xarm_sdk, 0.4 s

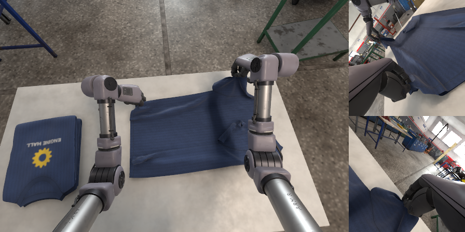R 635 -298 135, 5 0 -100, 92 39 4, 0, tips 15 51 119, 21 59 126, 5 58 126, -11 50 122, -29 52 110. L 552 161 56, 17 2 -99, -5 100 1, 0, tips 15 -48 120, 22 -61 126, 5 -58 125, -11 -53 122, -30 -54 110. Base. Camera 216 -2 741, 36 -1 -93, -4 -100 0
right.set_servo_cartesian([634.6, -297.6, 134.9, 177.6, 1.0, 113.0])
right.set_gripper_position(0)
right.move_thumb(15.2, 50.8, 118.9)
right.move_index(21.5, 59.0, 126.1)
right.move_middle(5.0, 58.1, 125.6)
right.move_ring(-11.1, 50.4, 121.8)
right.move_little(-29.1, 51.8, 109.6)
left.set_servo_cartesian([551.9, 161.0, 55.6, 179.6, 9.7, -177.1])
left.set_gripper_position(0)
left.move_thumb(15.4, -48.3, 119.6)
left.move_index(21.7, -60.9, 125.8)
left.move_middle(5.0, -58.3, 125.2)
left.move_ring(-11.3, -52.8, 121.7)
left.move_little(-29.5, -54.0, 109.5)
base.move(0.0, 0.0, 0.0)

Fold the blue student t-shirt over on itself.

right.set_servo_cartesian([666.1, -295.8, 106.5, 179.1, 0.5, 116.1])
right.move_thumb(20.4, 75.7, 102.9)
right.move_index(19.5, 33.4, 114.0)
right.move_middle(5.0, 44.8, 118.7)
right.move_ring(-11.1, 50.3, 121.8)
right.move_little(-29.2, 51.8, 109.6)
left.set_servo_cartesian([567.1, 160.9, 47.0, 179.8, 6.7, -177.1])
left.move_thumb(20.1, -74.9, 102.7)
left.move_index(19.7, -36.3, 114.6)
left.move_middle(5.0, -47.1, 119.9)
left.move_ring(-11.4, -53.6, 121.7)
left.move_little(-29.8, -54.5, 109.5)
base.move(-0.1, -0.1, 0.0)
